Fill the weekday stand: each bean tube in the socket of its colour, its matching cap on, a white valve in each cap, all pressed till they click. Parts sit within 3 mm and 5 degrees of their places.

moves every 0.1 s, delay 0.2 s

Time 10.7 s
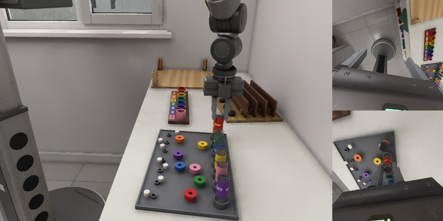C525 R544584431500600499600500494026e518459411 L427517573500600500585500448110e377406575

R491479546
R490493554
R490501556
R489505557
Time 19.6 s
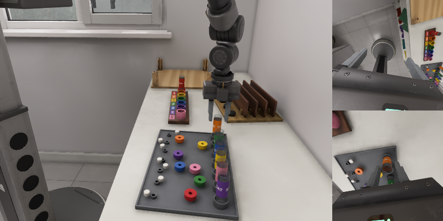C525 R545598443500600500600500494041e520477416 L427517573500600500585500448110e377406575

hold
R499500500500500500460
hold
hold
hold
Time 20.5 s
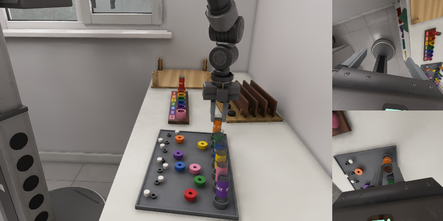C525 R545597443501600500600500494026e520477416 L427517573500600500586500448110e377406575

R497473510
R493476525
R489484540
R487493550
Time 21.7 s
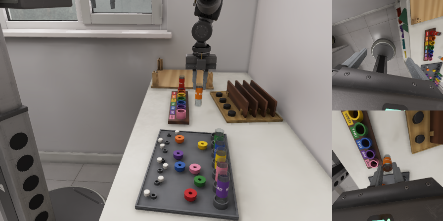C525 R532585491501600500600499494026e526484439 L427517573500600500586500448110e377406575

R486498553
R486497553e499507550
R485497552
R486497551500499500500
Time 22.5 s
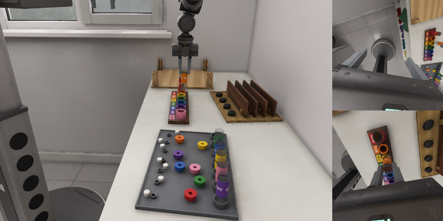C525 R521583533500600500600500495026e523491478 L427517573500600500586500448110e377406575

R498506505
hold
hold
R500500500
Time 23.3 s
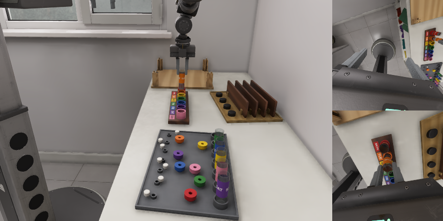C525 R520586537500600500600500494026e521493482 L427517573500600500586500448110e377406575

R500510498
R500513499
R500514499
R499515499
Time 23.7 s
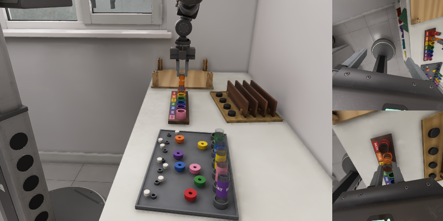C525 R520589536500600500600500494026e521495482 L427517573500600500586500448110e377406575

R499515500
R500515500
R500513500
R500512499
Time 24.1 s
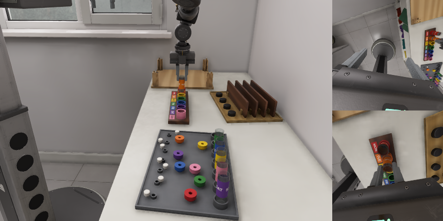C525 R520594536501600500600499494026e519497483 L427517573500600500586500448110e377406575

R500511499
R500514499
R500517499
R500519499
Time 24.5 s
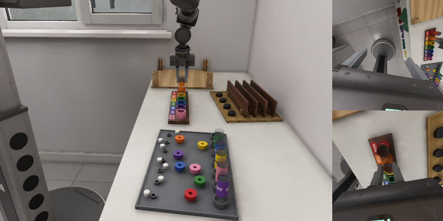C525 R520596536501600500600499494026e519498483 L426516573500600500585500448110e377406575

hold
R500518499
hold
hold
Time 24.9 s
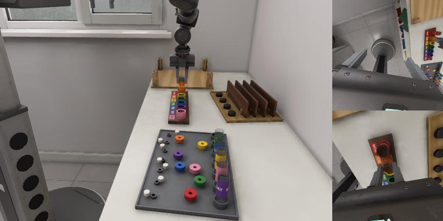C525 R520597536501600501600500494026e519499483 L426517572500600500585500448110e377406575

R500512499
R500508499
R500504499
R500501499499500501515
hold
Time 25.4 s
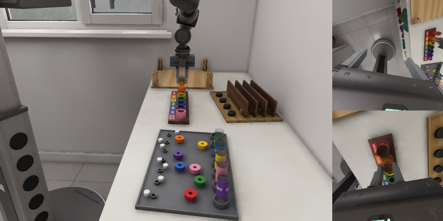C525 R520597536500600500600500494026e519499483 L427517573500600500586500448110e377406575

hold
hold
R499498500
R500491500
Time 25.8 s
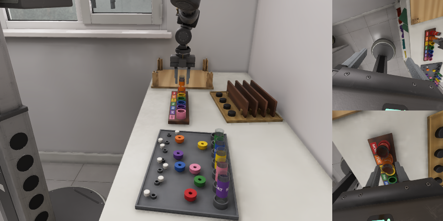C525 R520597536500600500600500494041e519499483 L427517573500600500586500448110e377406575

R501482499e506487496
R501474493
R501472484
R504480466
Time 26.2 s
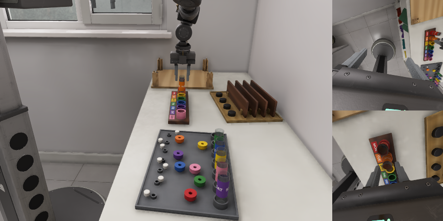C525 R520590535500600500600500494041e521494481 L427517573500600500586500448110e377406575

R506492451
R507499443
R508501442
R507502442500500500500
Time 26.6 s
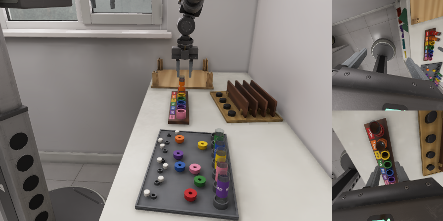C525 R522585518500600500600500494041e526490463 L427517573500600500585500448110e377406575

R506501442
R506501442
R507501442
R507502442
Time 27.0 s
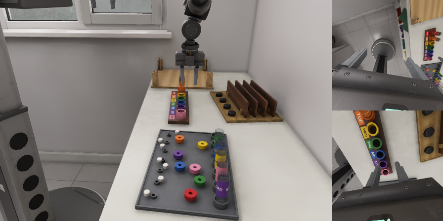C525 R525586493500600500600500494041e526486441 L427517573500600500586500448110e377406575

R507502442
R507501442
R507501442
R507501443
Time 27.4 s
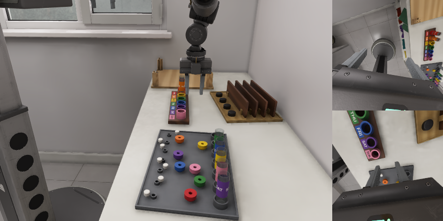C525 R529586469500600500600500494041e522478422 L427517573500600500586500448110e377406575

R507501442
R508501442
R507501442
R507501443e488483479 Le500500499
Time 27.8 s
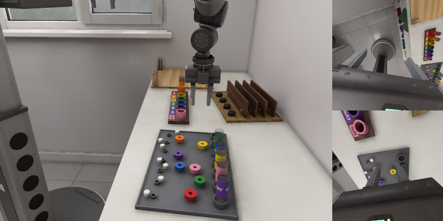C525 R532587445500600500600500494041e517469409 L427517573500600500586500448110e377406575

R507501443
R507501442
R507501441
R507501443
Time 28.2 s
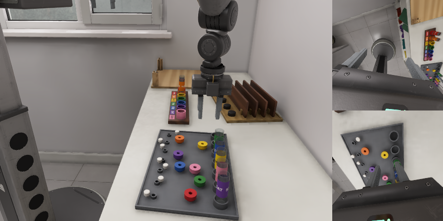C525 R535587420500600500600500494041e513462402 L427517573500600500586500448110e377406574

R507502445
R505505454
R504508466
R502508482
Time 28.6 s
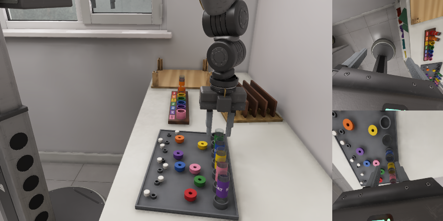C525 R538589398500600500600500494041e512461400 L427517573500600500586500448110e377406574

R501507492
hold
hold
hold
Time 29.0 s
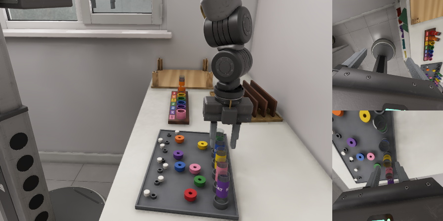C525 R539592393500600500600500494041e513464401 L427517573500600500586500448110e377406574

hold
R500505501
R499510501
R499513500
R500513499
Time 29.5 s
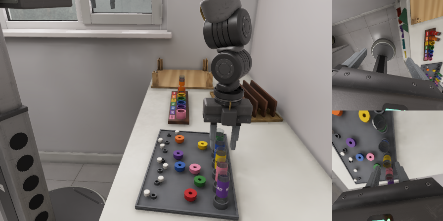C525 R539593393500600500600500494041e513465402 L427517573500600500586500448110e377406574

R500510500
R499506500
hold
hold
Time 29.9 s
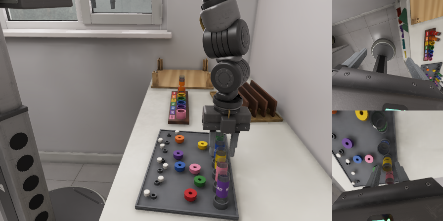C525 R539598393500600500600500494041e515470405 L427517573500600500586500448110e377406574

R500500501
R500500501500500500460
hold
hold
hold
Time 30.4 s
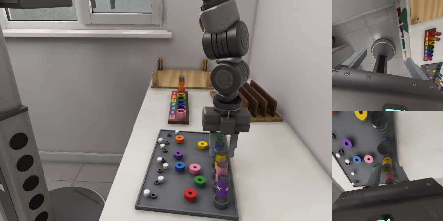C525 R539598393500600500600500494027e515470405 L427517573500600500586500448110e377406574

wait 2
R500496500
R500491500
R499478500
R499463501
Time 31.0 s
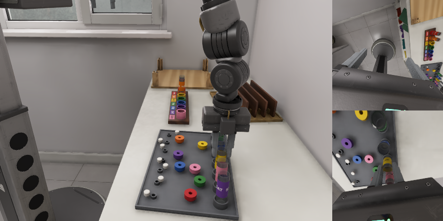C525 R539597393500600500600500494026e514468404 L427517573500600500586500448110e377406574

R498451507e480460476
R497448516
R495457529
R494472543
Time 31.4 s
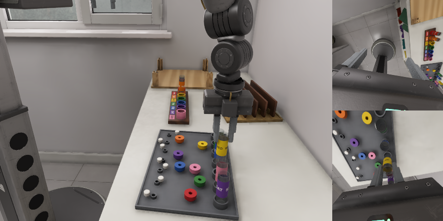C525 R538581395500600500600500494026e507453395 L427517573500600500586500448110e377406574

R493488553
R493496558
R492501559
R491503559
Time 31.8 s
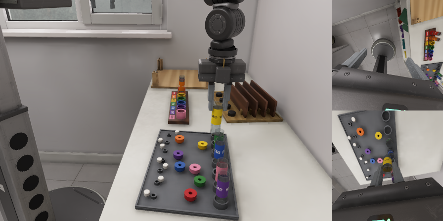C525 R535571413500600500600500494026e507449395 L427517573500600500586500448110e377406574

R491504559
R492505558
R492507558
R492507558
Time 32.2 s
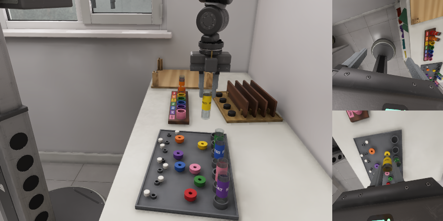C525 R532572438500600500600500494026e513458402 L427517573500600500586500448110e377406574

R492507558
R491507558
R491507557
R492506558e514531545
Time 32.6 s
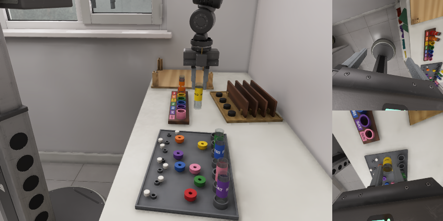C525 R529575462500600500600500494026e520472415 L427517573500600500586500448110e377406574

R492506559e512528547
R492506559e510525551
R491507557
R491507557e505517554
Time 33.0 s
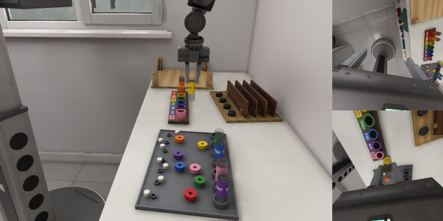C525 R525578486500600500600500494026e525484434 L427517573500600500586500448110e377406574

R491507557e503510558
R492506558e501504559
R493507551
R494510541
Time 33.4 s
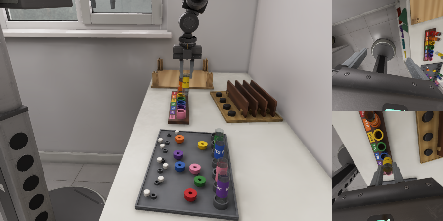C525 R521581510500600499600500494026e526489458 L427517573500600500586500448110e377406574

R496511525
R498509512
R499506503
hold
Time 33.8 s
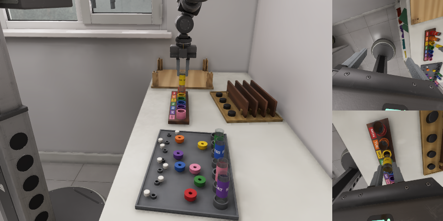C525 R519585525500600499600500494026e524493470 L427517573500600500586500448110e376406574

hold
hold
R500502500
R500506499
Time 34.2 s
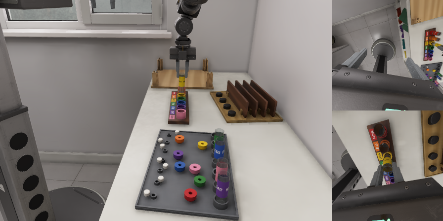C525 R519586525500600500600500494026e524493470 L427517573500600500585500448110e377406574

R500510499
R500513499
R499514500
R499514499
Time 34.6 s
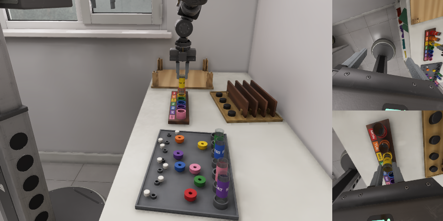C525 R519589525500600500600500494026e523495471 L427517573500600500586500448110e376406574

R499515499
R500515499
R500514499
R500513499
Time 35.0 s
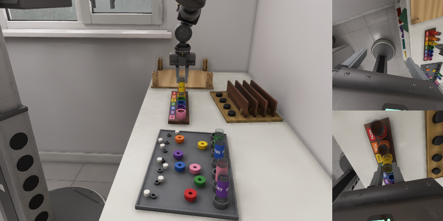C525 R519593525501600500600499494026e522498471 L427517573500600500586500448110e377406574

R500511499
R500513499
R500516499
R500519499
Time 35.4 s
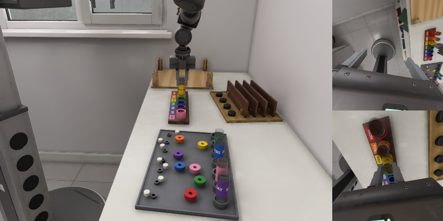C525 R519596525500600500600500494026e522499472 L426517573500600500585500448110e377406574

hold
hold
hold
hold
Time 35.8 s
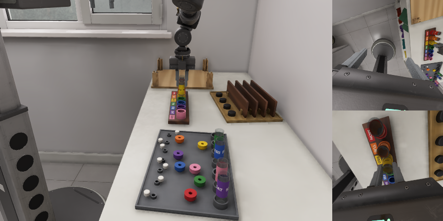C525 R519596525500600501600500494026e521500472 L426517573500600500585500448110e377406574

R500512498
R500507498
R500504499
R500501499499500500515
R500500499
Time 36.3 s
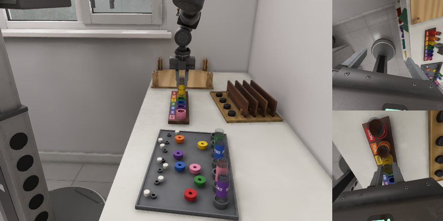C525 R519596526500600500600500494026e522499472 L427517573500600500586500448110e376406574

hold
hold
R499498500
R500492500
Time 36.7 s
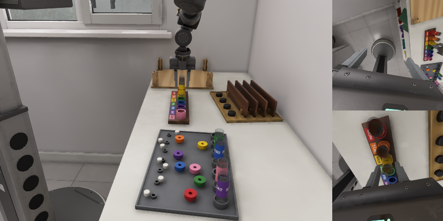C525 R519597525500600500600500494041e522499472 L427517573500600500586500448110e376406574

R500485499
R501477495
R502472488e508482485
R505479473e509482472
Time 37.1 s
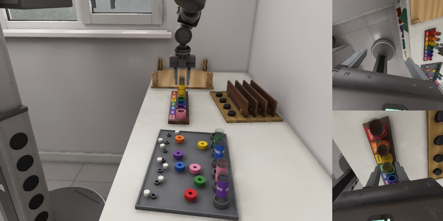C525 R519592525500600500600500494041e523496470 L427517573500600500586500448110e376406574

R508490458
R510499449
R512501446
R511502446
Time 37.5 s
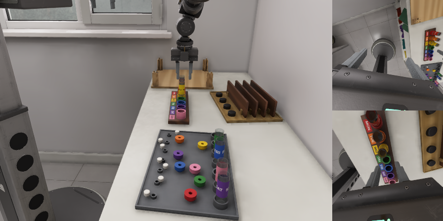C525 R522585512501600500600499494041e526490455 L427517573500600500586500448110e376406574

R510501447
R510501447
R511501447
R511502446
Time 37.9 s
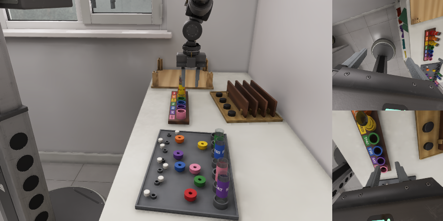C525 R527586490500600500600500494041e525485435 L427517573500600500585500448110e376406574

R511502447
R511502447
R511502446
R511501447
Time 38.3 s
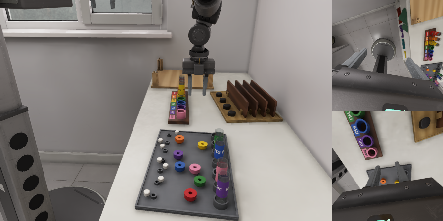C525 R531587467500600500600500494041e522477419 L427517573500600500586500448110e376406574

R510501447
R510501447
R511502448
R511502447
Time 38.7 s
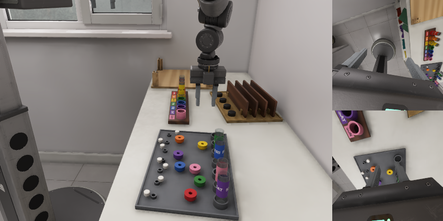C525 R536587445500600500600500494041e517469409 L427517573500600500586500448110e376406574

R510503449
R508505459
R505508472
R503508486
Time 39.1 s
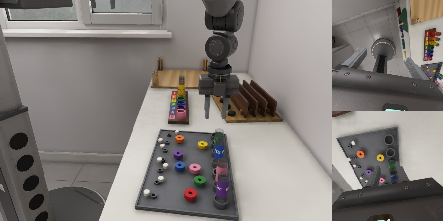C525 R541588424500600500600500494041e515465405 L427517573500600500586500448110e376406574

R501506495
R500503500500500500500
hold
hold
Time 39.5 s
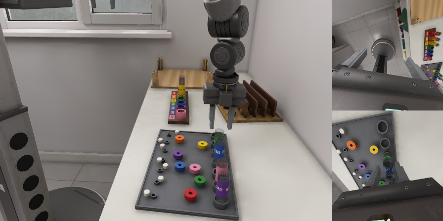C525 R542591418500600500600500494041e515466405 L427517573500600500586500448110e376406574

hold
R500500500
R500503500
R499508500
R499511500
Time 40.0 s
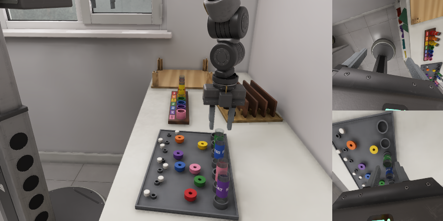C525 R542592418500600500600500494041e515466405 L427517573500600500586500448110e377406574

R500513500
R500511500
R500508500
R500504500
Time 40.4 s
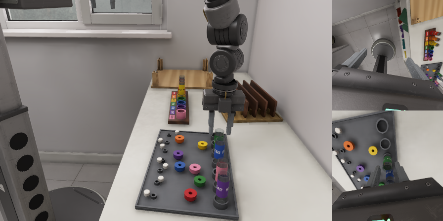C525 R542597418500600500600500494041e517470408 L427517573500600500585500448110e376406574

hold
hold
R499500500500500500460
hold
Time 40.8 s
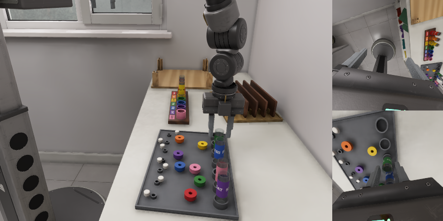C525 R542598418500600500600500494041e517471408 L427517573500600500586500448110e376406574

hold
hold
R500499500
R500494500
R500488501
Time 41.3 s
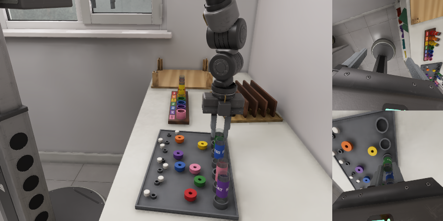C525 R542598418500600500600500494026e517471408 L427517573500600500586500448110e377406574

R499479504
R497473511
R493477526
R490485541
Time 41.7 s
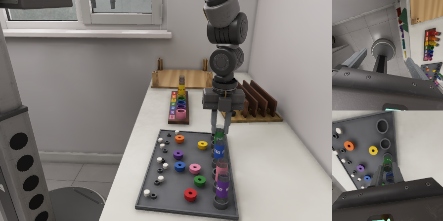C525 R542592419500600500600500494026e515465405 L427517573500600500586500448110e377406574

R488493551
R488496554
R488498555
R488497554
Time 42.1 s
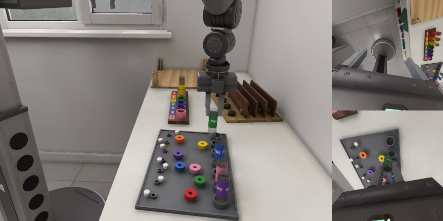C525 R537586436500600500600500494026e517467407 L427517573500600500586500448110e377406574

R487497554
R486497553e512519528
R487498554
R488497555
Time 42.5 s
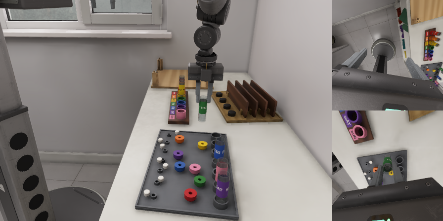C525 R532585459500600500600500494026e521475416 L427517573500600500586500448110e377406574

R487498554
R487497554
R487497553
R487497554
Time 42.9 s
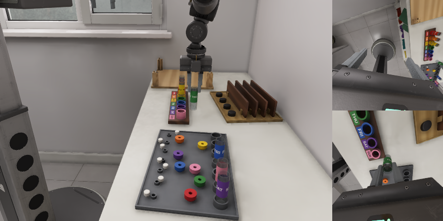C525 R527584481500600500600500494026e525483432 L427517573500600500586500448110e377406574

R487498552
R487498551
R490502541
R493506529
